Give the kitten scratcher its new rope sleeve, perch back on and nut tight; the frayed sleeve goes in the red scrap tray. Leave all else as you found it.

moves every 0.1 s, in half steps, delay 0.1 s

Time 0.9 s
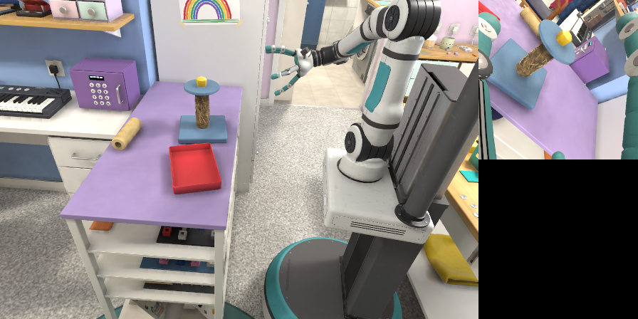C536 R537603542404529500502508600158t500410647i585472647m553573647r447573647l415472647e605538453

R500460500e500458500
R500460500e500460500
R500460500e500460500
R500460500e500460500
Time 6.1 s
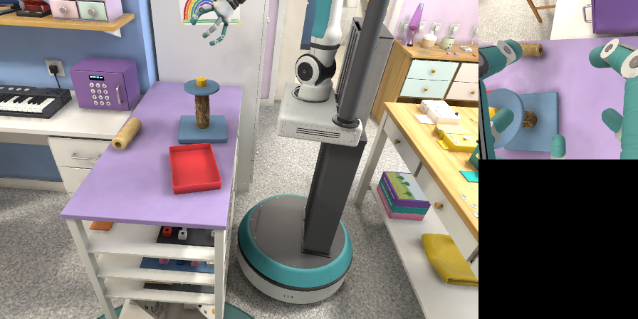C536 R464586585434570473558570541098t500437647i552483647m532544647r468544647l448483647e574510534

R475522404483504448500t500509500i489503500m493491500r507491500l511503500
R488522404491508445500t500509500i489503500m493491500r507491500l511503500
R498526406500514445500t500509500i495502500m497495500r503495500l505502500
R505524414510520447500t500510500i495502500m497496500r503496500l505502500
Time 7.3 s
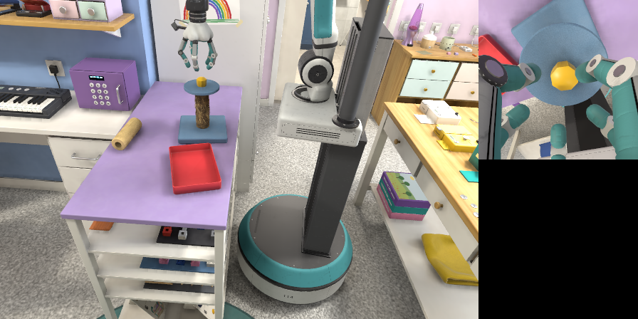C536 R467601540500600501598500518063t500460647i538488647m523532647r477532647l462488647e565510534

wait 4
R504498502
hold
hold
hold
R505524504500502500500t500505500i496501500m498496500r502496500l504501500
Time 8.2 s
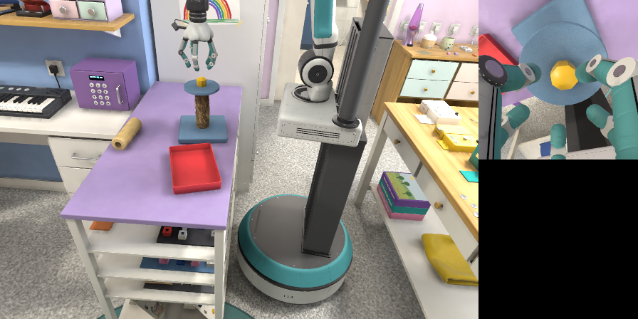C536 R467601540500600500598500518063t500460647i538488647m523532647r477532647l462488647e565510534

R507552508t500506500i494502500m497495500r503495500l506502500
R508562511500502500500t500506500m497495500r503495500
R508556511t500504498i494502498m496495498r504495498l506502498
R506544505t500510496i486504495m491488495r509488495l514504495
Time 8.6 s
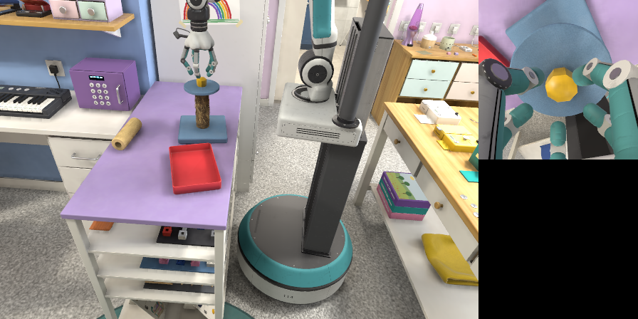C536 R468610541500600500599500517053t500466647i533489647m521528647r479528647l467489647e563511534

R504530502t500503500i497501500m498498500r502498500l503501500
R502514501t500504501i497501501m499498501r501498501l503501501
R502504501i505499502m500500502r497504502l495499502
Rt500503501i503499501m498497501l497499501
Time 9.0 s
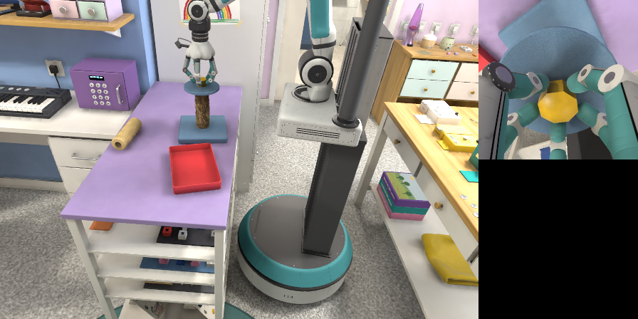C536 R469618542500600500599500516040t500472646i527491646m516523646r483523646l473491646e560511534

Rt500504500
Rt500501500i498501500m499499500r501499500l502500500
Rt500507496i488504495m494491494r508490495l512504495
Rt500507496i486504495m493490494r508488495l513504495
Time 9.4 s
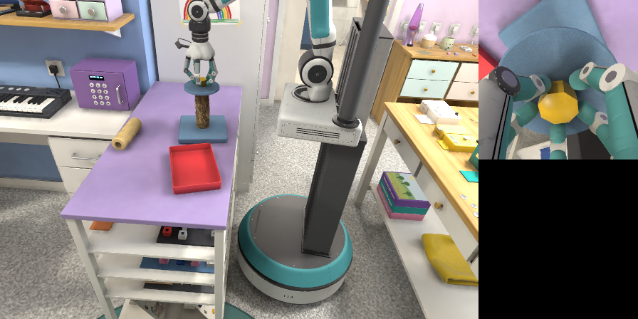C536 R469618542500600500599500516039t500474647i529490647m515521647r482525646l471490647e560511534

hold
Rt500508496i489503495m492489493r506492495l510503495
Rt500510495i487504493m491487492r508490494l512504494
Rt500511494i486505492m490486491r509489493l514504493
Rt500511495i486505493
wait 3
R502494501
hold
Ri485505493m489485491r510488493l515504493
Rt500513493i482506491m488483489r511486491l517504491
Rt500515492i480507489m487481487r513484489l520505489
Rt500516492i479507488m486480486r513483488l521506488
R502494501500478500500
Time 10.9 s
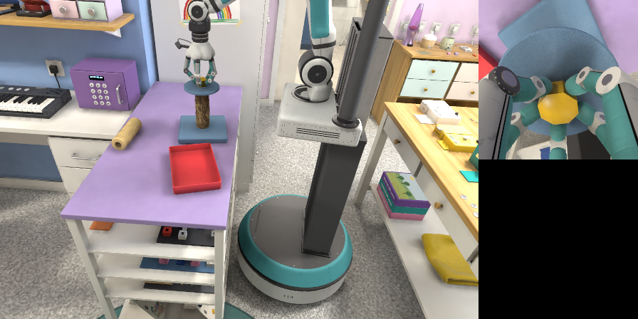C536 R469618542500600500599500516032t500476645i524492645m514519645r486520644l477493644e560511534

R504494502500436500500l520505489
R504494502499406502500
R502494501499398502500
R502494501500398500500
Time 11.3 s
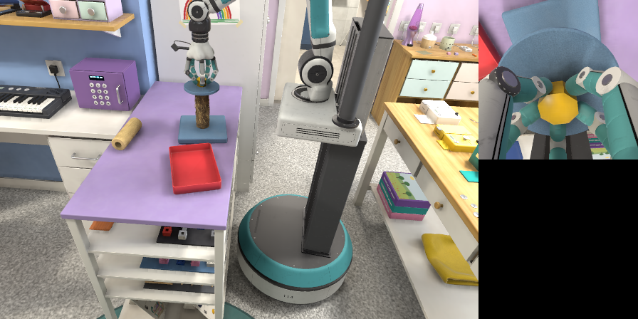C536 R469618542500600500583500555032t500477645i524493645m514519645r485519644l477493644e560511534

R502494501500396500500
R502494501500396500500
R502494501500398500500r515484488l521505488
R502494501498398499500
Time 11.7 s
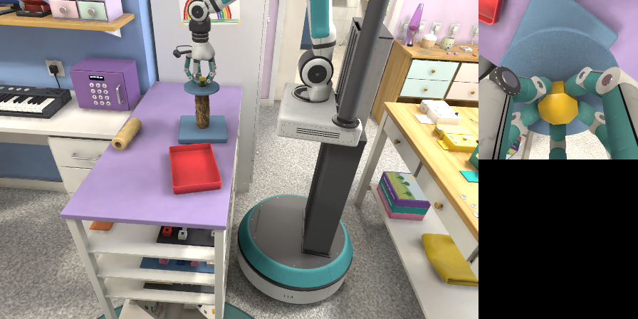C536 R469618542500600500519500598032t500477645i524493645m514519645r485519644l477493644e560511534

R502494501498398499500
R502494501500398500500
R502494501500396500500
R502494501500396500500
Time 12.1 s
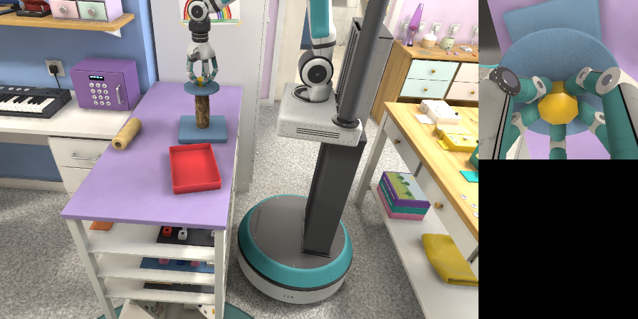C536 R469618542500600500444500583032t500477645i524493645m514519645r485520644l477492644e560511534

R502494501500398500500
R502494501500398500500
R502494501498398499500
R502494501498396499500
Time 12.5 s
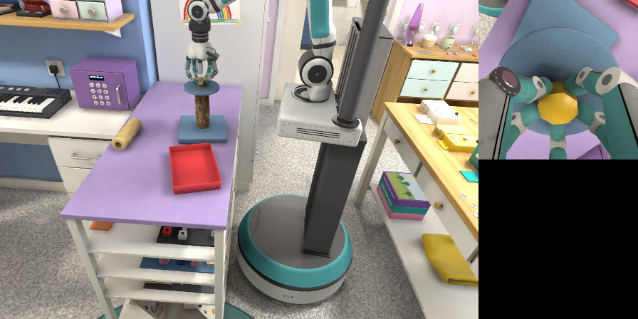C536 R469618542500600500402500519031t500476645i524492645m514519645r485519644l477492644e560511534

R502494501499396502500
R502494501499398502500
R502494501500398500500
R502494501500398500500m487481487r515484488
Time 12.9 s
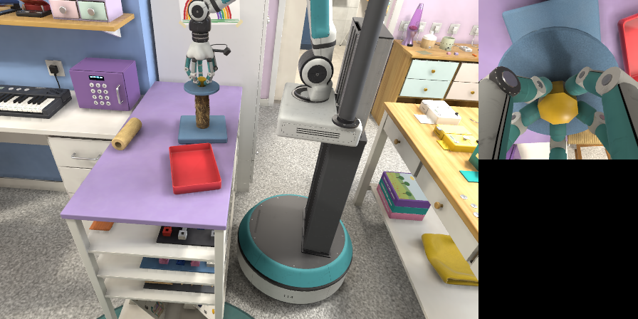C536 R469618542500600500417500444031t500476645i524492645m514519645r486519644l477492644e560511534

R502494501500398500500
R502494501500396500500
R502494501500396500500
R502494501499398502500
